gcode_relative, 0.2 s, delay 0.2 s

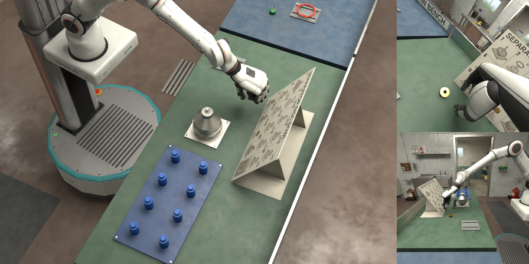R 779 155 58, 0 0 -100, 90 44 0, 29, tips 21 32 177, 21 102 178, 9 62 105, -14 57 94, -30 55 84. Base. Camera 1324 -981 1671, -32 45 -83, 83 55 -2

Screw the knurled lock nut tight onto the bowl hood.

G91 G1 X-6.5 Y16.9 Z-13.2 A0.4 B0.0 C0.1 S28.9
